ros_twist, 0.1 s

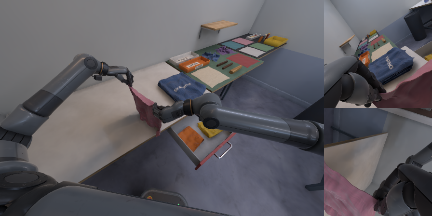R 454 78 1051, 64 68 -36, -76 63 -16, 0, tips 11 45 122, 24 48 124, 6 54 128, -13 48 121. L 608 272 1055, 12 -26 -96, -72 65 -26, 0, tips 12 -49 122, 24 -50 125, 6 -58 127, -13 -48 121. Base. Head 9 49. Camera 128 12 1437, 65 10 -75, 15 -99 0

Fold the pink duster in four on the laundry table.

right_twist: {linear: {x: 0.090, y: -0.072, z: -0.074}, angular: {x: 0.00, y: 0.00, z: 0.00}}
right_gripper: {position: 0.000}
right_thumb: {thumb_x: 0.000, thumb_y: 0.000, thumb_z: 0.000}
right_index: {index_x: 0.000, index_y: 0.000, index_z: 0.000}
right_middle: {middle_x: 0.000, middle_y: 0.000, middle_z: 0.000}
right_ring: {ring_x: 0.000, ring_y: 0.000, ring_z: 0.000}
left_twist: {linear: {x: 0.089, y: -0.072, z: -0.073}, angular: {x: 0.00, y: 0.00, z: 0.00}}
left_gripper: {position: 0.000}
left_thumb: {thumb_x: 0.000, thumb_y: 0.000, thumb_z: 0.000}
left_index: {index_x: 0.000, index_y: 0.000, index_z: 0.000}
left_middle: {middle_x: 0.000, middle_y: 0.000, middle_z: 0.000}
left_ring: {ring_x: 0.000, ring_y: 0.000, ring_z: 0.000}
cmd_vel: {linear: {x: 0.000, y: 0.000}, angular: {z: 0.00}}
head: {pan: 0.00, tilt: 0.00}
